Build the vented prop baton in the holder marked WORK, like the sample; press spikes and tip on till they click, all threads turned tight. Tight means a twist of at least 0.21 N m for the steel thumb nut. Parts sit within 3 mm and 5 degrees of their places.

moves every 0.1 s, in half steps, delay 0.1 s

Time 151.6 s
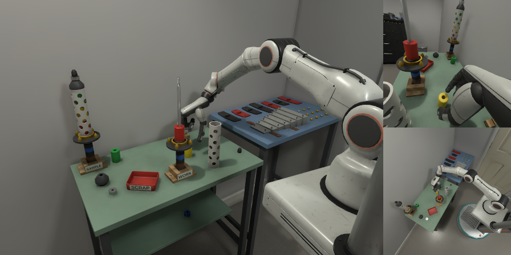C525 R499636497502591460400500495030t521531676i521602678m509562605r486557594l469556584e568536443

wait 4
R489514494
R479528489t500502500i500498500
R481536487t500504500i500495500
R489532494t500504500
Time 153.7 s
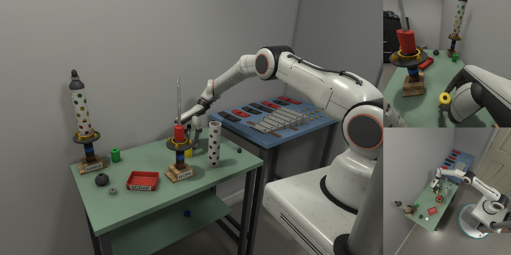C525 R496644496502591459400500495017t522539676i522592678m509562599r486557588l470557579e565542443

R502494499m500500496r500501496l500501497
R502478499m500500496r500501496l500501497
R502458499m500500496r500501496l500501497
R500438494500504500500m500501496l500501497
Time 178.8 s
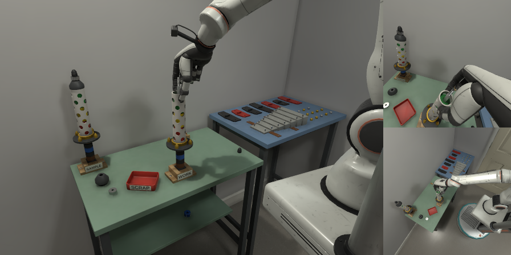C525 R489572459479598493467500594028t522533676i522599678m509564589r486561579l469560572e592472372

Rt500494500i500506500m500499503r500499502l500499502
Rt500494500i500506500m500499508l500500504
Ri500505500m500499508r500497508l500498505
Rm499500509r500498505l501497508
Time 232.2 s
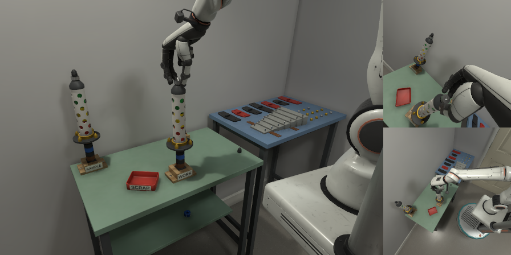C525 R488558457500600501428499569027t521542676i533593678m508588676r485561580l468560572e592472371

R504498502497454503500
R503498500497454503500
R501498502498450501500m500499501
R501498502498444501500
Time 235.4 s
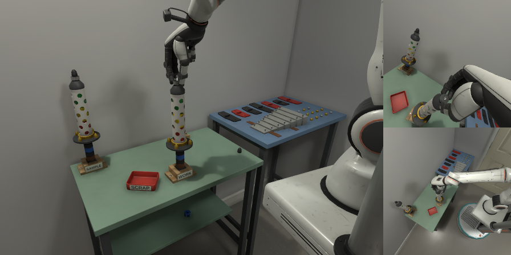C525 R488558457499600500454499589018t521544676i534586678m508582677r485561580l469559572e591472371

R500498500502584499500
R500498500503590497500
R498498501503592497500
R498498501500592497500
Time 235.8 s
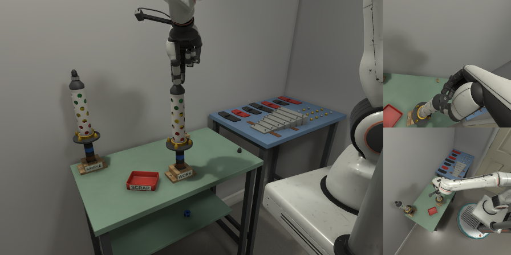C525 R488558457499600501511499599018t521544676i534586678m508582677r485561580l469559572e580474375

R501498502500590497500
R501498502500588497500t502513496i498491497m500495498
R501498502499582498500t501505499i499496499m500498500
R501498502499576498500t500499500i500501500m500501500
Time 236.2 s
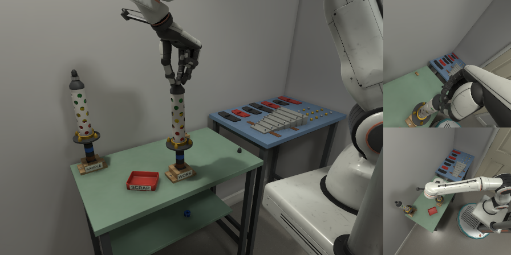C525 R488558457500600501571499571019t521544676i534586678m508582677r485561580l469559572e561483384

R503498500499562498500t500499500
R502500499500512500500t500499500i500502500m500502500
R503500497500460500500t500498500i500502500m500502500
R505496496500434500500t500496500i500504500m500504500
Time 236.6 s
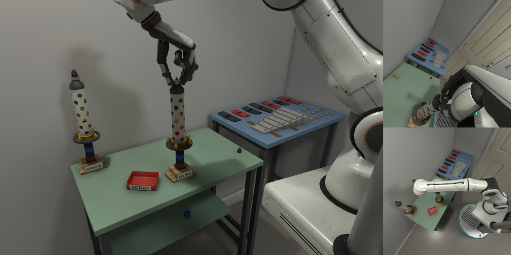C525 R487559458501600501591499541023t521542676i534588678m508584677r485561580l469559572e551491390

R503496497500424500500m500504500
R503496497500416500500t500499500
R503496497501412502500m500502500
R505496496501410502500m500500499r501500500l499500500
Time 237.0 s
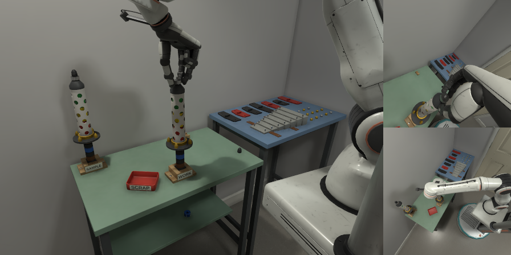C525 R488559457502600500557499582030t521539677i534592678m508588677r485561580l469559572e565481382

R506496498501410502500t500501500
R504496499500410503500
R504496499500412503500i500501500m500501500r500499501l501499501
R504496499500422503500l501499501
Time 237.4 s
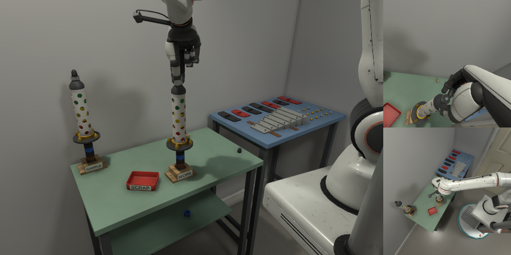C525 R488559457502600501493500600029t521540677i534592678m508589677r486561580l468559572e583473374

R506494500501436504500r499500501
R504494502501444504500
R504496502500448503500
R504498502500452503500m500499500
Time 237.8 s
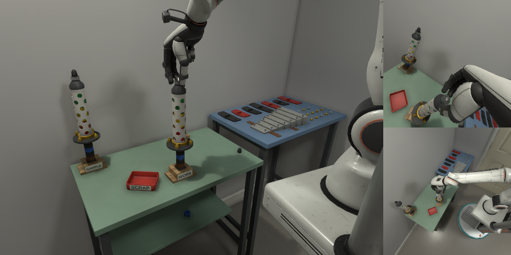C525 R488558457501600501444499583030t521540677i534593678m508590677r486560581l468558573e591472371

R504498502500454503500m500502501r500499503l501500503
R504496502498456501500i499500500r500496505l501499505
R504496502498454501500m500503501r500498508l501499504
R503498500497454503500l502497505
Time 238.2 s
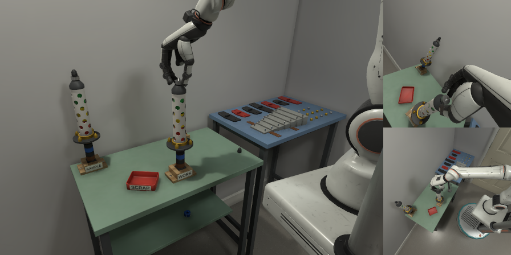C525 R488558457500600501419499558031t521540677i534593678m508591677r486559584l469558576e592472372

R503498500497452503500r500500506l501498504
R503498503498448501500r500500503l501498504
R503498503498442501500r500500503
R503498500497434500500r500500503l501500503
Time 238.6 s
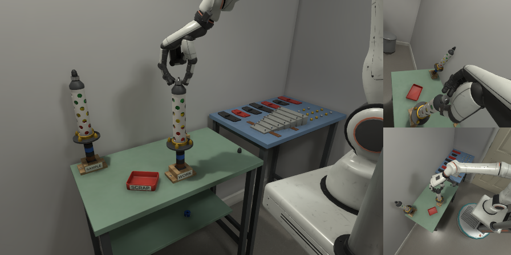C525 R488558458499600501403499526031t521540677i534593678m508592678r486557591l470555581e589473377

R503498500497430500500
R501500502497424500500t500505500i500494500m500495500l500501502
R501500502497416500500
R503500503496412498500t501500500i500493499
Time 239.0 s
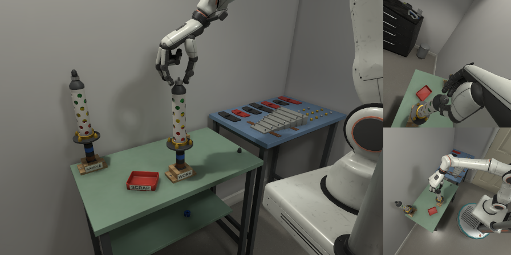C525 R488558458499600501404499473030t521540677i534592679m508592678r486557594l470555584e581477390

R503498500496412498500t500502499i500498499m500500499
R503500500496416498500t501515495i499493497m500494497r500500497l501500498
R502500499496446498500t502529491i498488496m500489495r500500496l501500496
Rt503536487i497482494m499484493r500500496
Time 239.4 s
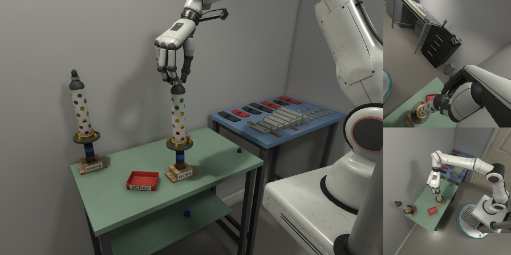C525 R488558458498600501440499420022t522544676i534586678m508588677r486557594l470556584e569488406

R503498497497496497500i497482494m499484493r500500496l501501496
Rm499483493r500500496l501501496
Rt503532488m500484493r500500496
R502498499499504498500t503530489i497485494m500485494r500501496l500501497
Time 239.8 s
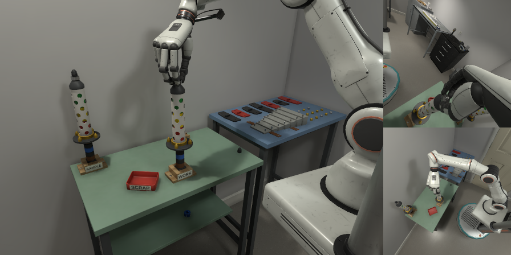C525 R488558458499600499447498415018t522546676i534585677m508587677r486557588l470556579e566491408

R503498497500528500500t502528490i498486495m500486495r500501496l500501497
R504498499500560500500t502527491i498488496m500487495r500501496l500501497
R506498498501582502500t502526491r500501496l500501497
R506498498501588502500t502525492i498490497m499487495
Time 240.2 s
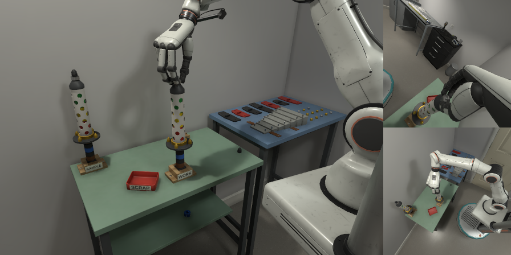C525 R488558458500600498430499429018t522546676i534583677m509587677r486558583l470558575e570487404

R506498498503588503500t502524492m499488495r499502498l500501498
R504498499504584502500t501523492l500501499
R503498497504580502500t501522493i498491497m500489496r499502499
R503498497504572502500r500502499
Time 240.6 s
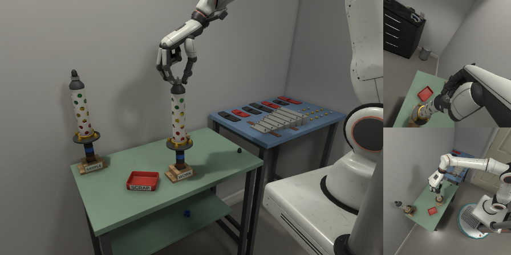C525 R488558458500600498401499485018t522546676i534583677m509587677r486559580l469559573e582476388

R503498495504564502500
R503498497504556502500
R503498497504552502500
R502498499503548500500
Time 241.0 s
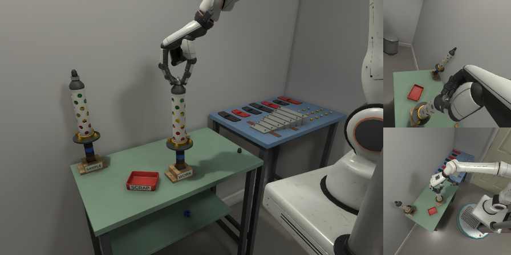C525 R488558458499600500406499533018t521546676i533583677m509587677r486561580l469559572e590473377

R502498499502546499500
R502498499502544499500
R503498497503546500500t502521493i499492497
R503498497503546500500
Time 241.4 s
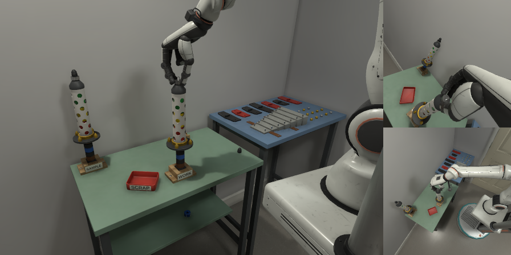C525 R488558458499600500423499563018t521546676i533584677m509587677r486561580l469559572e592472372

R502498499502546499500
R500498500502552499500
R500498500502556499500t502522493m499488495
R502498499502566499500
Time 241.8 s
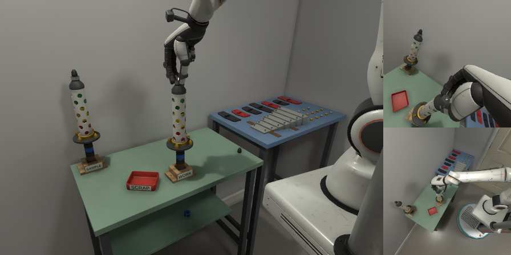C525 R488558457499600500450499587018t521546676i534583677m509587677r486561580l469559572e591472371

R502498499502580499500
R500498500502590499500
R498498501502592499500
R500498500500592497500
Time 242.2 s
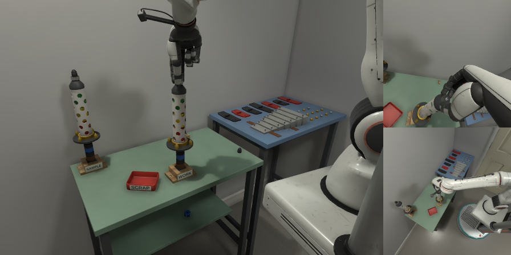C525 R488558457499600501504499600018t522546676i534583677m509587677r486561580l469559572e582474374

R500498500500592497500
R500498500499590498500
R501498502499586498500t501513496i499495498m500493497
R503498500499578498500t500501500i500499500m500499500
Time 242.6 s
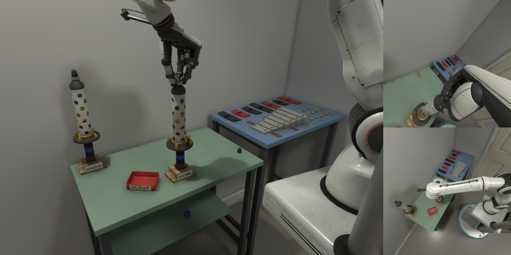C525 R488558457500600502566499575018t522546676i534583677m509587677r486561580l469559572e562482383

R503498500499572498500t500499500i500501500m500501500
R504498499497534500500t500499500i500502500m500501500
R503500497497478500500t500499500i500503500m500502500
R505496496499440498500t500498500i500503500m500502500
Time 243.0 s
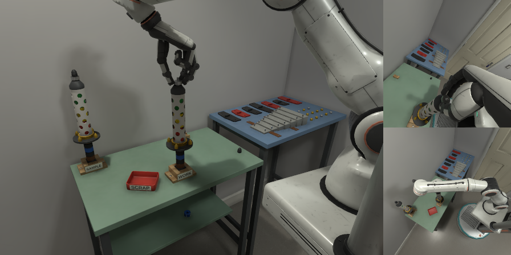C525 R487558458501600501593499538022t521544676i534585677m509589678r486561580l469559572e550492391

R505496496500422500500t500497500i500503500m500503500
R503498497500416500500m500501500
R503496497500412503500t500499500
R503496497500410503500i500502500r500499502l500499502
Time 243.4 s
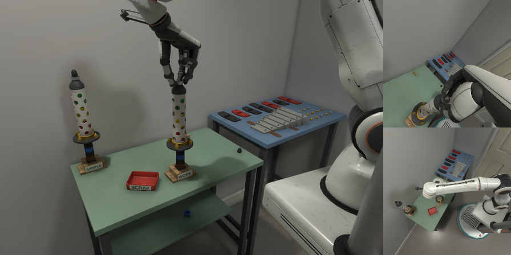C525 R488559457502600501561498579028t521541676i534589677m509592678r486561580l469559572e563482382

R505496496501408502500
R505496496501406502500i500502500r500498506l500500504
R506496498500412503500t500505500i500497501m500496500r500497513l501497511
R506496500500422503500i500497501
